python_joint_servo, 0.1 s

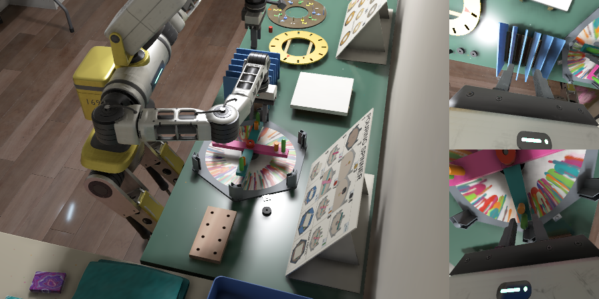R joints 88 -7 -90 78 -92 92 -1, 389 110 84, 0 -3 -100, -100 8 0, 32. L joints 122 77 -99 116 106 -107 37, 344 345 224, 0 0 -100, -7 -100 0, 41. Torso joints 349. Base. Camera 611 -1177 1227, -18 69 -70, 98 21 -5
right.servo_j([1.542, -0.117, -1.571, 1.361, -1.601, 1.602, -0.015])
right.gripper.move(0.032)
left.servo_j([2.130, 1.352, -1.731, 2.028, 1.853, -1.865, 0.640])
left.gripper.move(0.041)
torso.move(0.349)
base.move(0.000, 0.000, 0.000)

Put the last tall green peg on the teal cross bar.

right.servo_j([1.541, -0.113, -1.569, 1.367, -1.601, 1.599, -0.013])
left.servo_j([2.130, 1.352, -1.731, 2.029, 1.852, -1.864, 0.640])
